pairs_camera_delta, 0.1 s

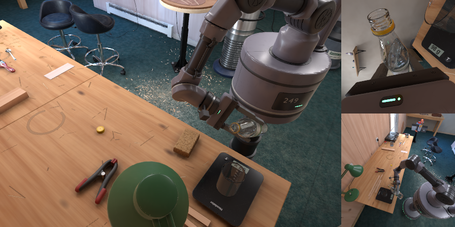R 267 53 737, 86 51 3, -48 79 38, 60. Camera 707, 5 -71 -70

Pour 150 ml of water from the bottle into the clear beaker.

position x=+38 y=+27 z=-11 rotation rx=+0.1 ry=-0.2 rz=-4.0 grip=-2
